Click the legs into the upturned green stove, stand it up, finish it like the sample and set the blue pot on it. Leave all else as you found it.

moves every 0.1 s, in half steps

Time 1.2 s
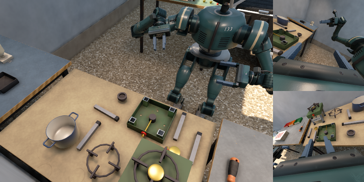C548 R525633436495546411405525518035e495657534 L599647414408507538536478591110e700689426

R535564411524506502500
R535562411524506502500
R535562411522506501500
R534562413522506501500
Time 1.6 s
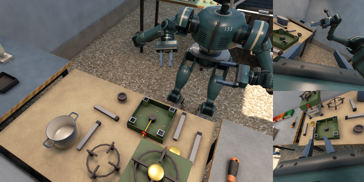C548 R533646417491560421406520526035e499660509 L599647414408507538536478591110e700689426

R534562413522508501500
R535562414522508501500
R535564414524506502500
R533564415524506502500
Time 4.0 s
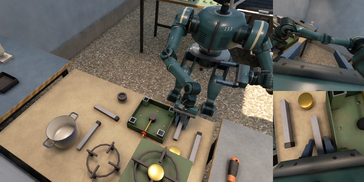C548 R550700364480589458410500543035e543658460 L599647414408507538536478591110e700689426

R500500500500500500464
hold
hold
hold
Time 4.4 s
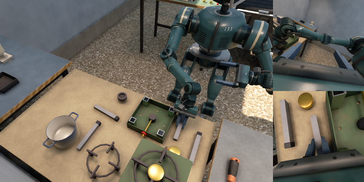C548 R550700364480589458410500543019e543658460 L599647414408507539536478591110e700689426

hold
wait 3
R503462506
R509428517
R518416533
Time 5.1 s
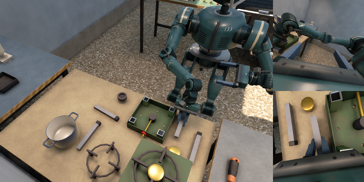C548 R551692366480588458410500543019e541656460 L599647414408507539536478591110e700689426

R526432552e469498514
R534442566e469508517
R538448575e469506517
R542452579e465488517
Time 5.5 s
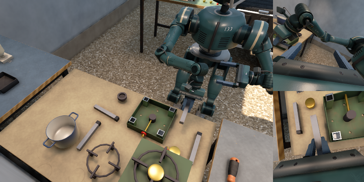C548 R558679379480588458410500543019e534656464 L599647414408507539536478591110e700689426

R540456576e463474516
R526472547e480478507
Re495492501
hold
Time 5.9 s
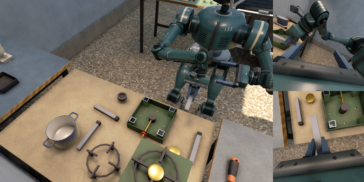C548 R563673389480588458410500543019e529653466 L599647414408507539536478591110e700689426

R500500500
hold
B502497502
B507493505
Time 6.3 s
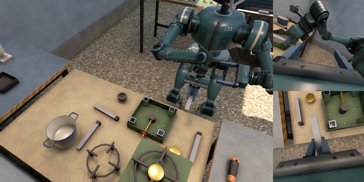C548 R563673389480589458410500543019e529653465 L598647414408507538536478591110e700689426

B512487508
B517482511
B521477515
B525473518
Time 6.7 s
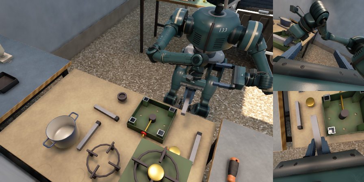C548 R557673383482589457408500539019e521653460 L591647410406507535533478592110e693689425

B528469520
B531467521
B533465523
B535464524
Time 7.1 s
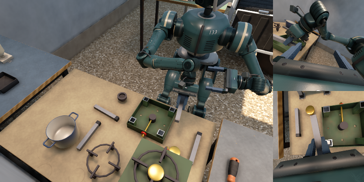C548 R547673374484589456406500533019e507653448 L579647402404507529527478594110e681689425

B535463524
B535463524
B533464524
B532466522
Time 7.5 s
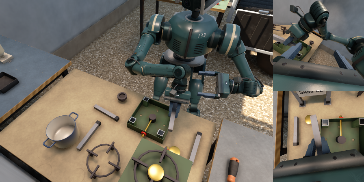C548 R536673362488589455404500527019e491653434 L567647393403507522520478596110e666689423

B529469520
B526472518
B522476516
B518481513
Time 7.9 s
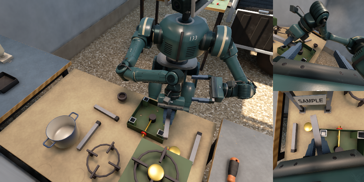C548 R529673354490589455402500522019e480653422 L558647386402507517515478596110e655689420

B514486510
B509490506
hold
hold
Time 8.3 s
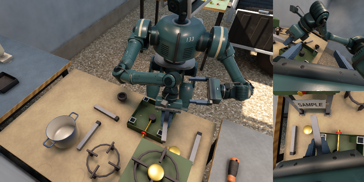C548 R527673351491589455402500520019e476653417 L555647384401507515514478597110e651689419

hold
R500500500
hold
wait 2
R500496500 L500496500
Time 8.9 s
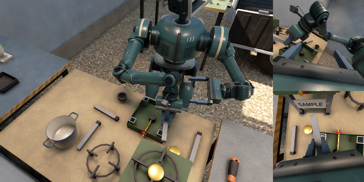C548 R527673351491589455402500520019e476653418 L556647384401507515514478597110e651689419

R500486500e500486500 L500486500e500486500
R500470500e500470500 L500470500e500470500
R500454500e500456500 L500456500e500458500
R500446500e501450498 L500448500e500452496
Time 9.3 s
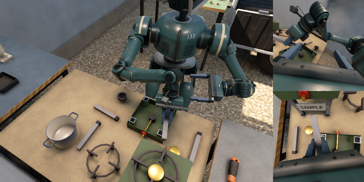C548 R527668351491589455402500520019e476647417 L556641384401507515514478597110e651684419

R500448500e501452498 L500448500e500452496
R502454501e500456500 L500454500e501456498
R500456500e500458500 L500458500e500458500
R500458500e500458500 L500460500e499460502
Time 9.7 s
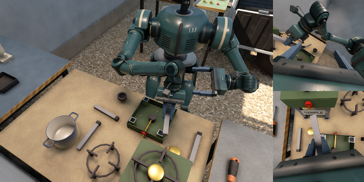C548 R527657351491589455402500520019e476637417 L556631384401507515514478597110e651674418

R500458500e500458500 L500458500e499458502
R500462500e499460502 L500462500e500458504
R500472500e499466502 L500472500e500464507
R500488500 L500488500
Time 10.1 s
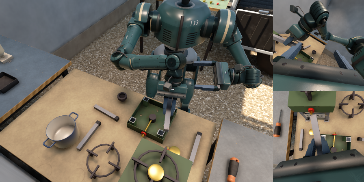C548 R527649351491589455402500520019e476629417 L556623384401507515514478597110e651666419

hold
L500500500
hold
hold
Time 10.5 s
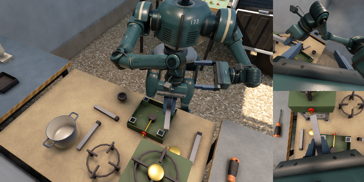C548 R527649351491589455402500520019e476629418 L556623384401507515514478597110e651665419

R499498511503506486500
R496498519507514472500
R493500524508518466500
R493500524510518467500
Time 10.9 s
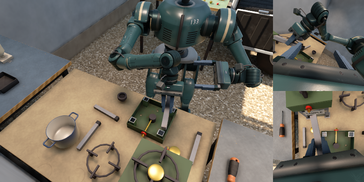C548 R526649354502591458405515529019e473632420 L556623384401507515514478597110e651665419

R496500523510518467500
R494500522509518468500
R493500524509518468500
R493500524510518467500
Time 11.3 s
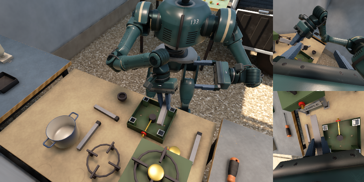C548 R525650359518591463416534542019e468638423 L556623384401507515514478597110e651665419

R493500524512520468500
R493500524511520469500
R491500525509520468500
R491502525509520468500
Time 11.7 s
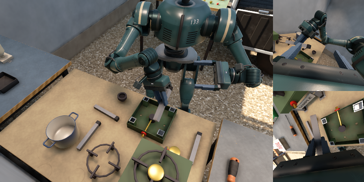C548 R524650364534588466433548556019e464645429 L556623384401507515514478597110e651665419

R488504525511522469500
R490504526512522470500
R487504527514520471500
R486504529514520471500
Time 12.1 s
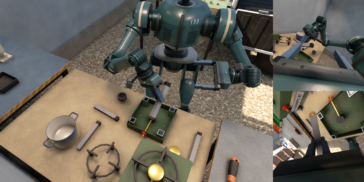C548 R521651370548581467454555570019e461653436 L556623384401507515514478597110e651665419

R485504531514522471500
R485504531516522472500
R485504531516522472500e496536539
R485504531516522472500
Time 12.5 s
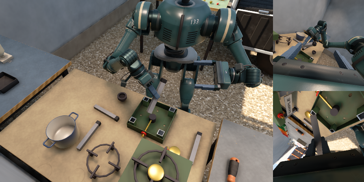C548 R518651376558574467478554582019e459660444 L556623384401507515514478597110e651665419

R484504532516522472500
R484504532516522472500
R483506534518522473500
R485508535519522474500
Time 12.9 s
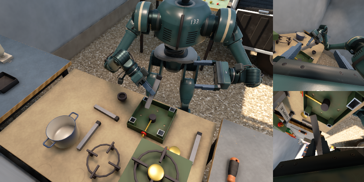C548 R515653383567566465503545589019e457667454 L556623384401507515514478597110e651665419

R486512536519520474500
R486516536519520474500
R485518538521522475500
R485518538521522475500
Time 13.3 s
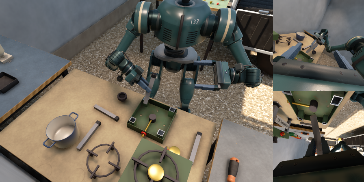C548 R511656391572558463525529592019e457673466 L556623384401507515514478597110e651665419

R488520537521520475500
R488524537521520475500
R487524539521520475500
R488524537520518477500
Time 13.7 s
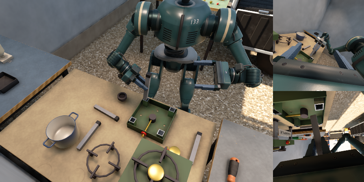C548 R509660399576550459542509590019e459678480 L556623384401507515514478597110e651665419

R493514524513512485500
hold
hold
hold
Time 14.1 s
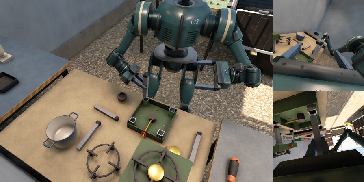C548 R508662402577548458547500588019e460679486 L556623384401507515514478597110e651665419

R505510496502498501500e509506496
R508518493
R507522495
R503522499
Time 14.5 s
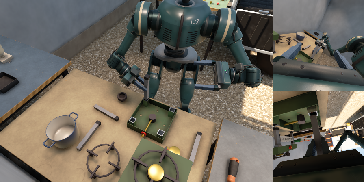C548 R509665401578548459547500588019e462680485 L556623384401507515514478597110e651665419

R500528500
R498534499
R498546499
R500546500
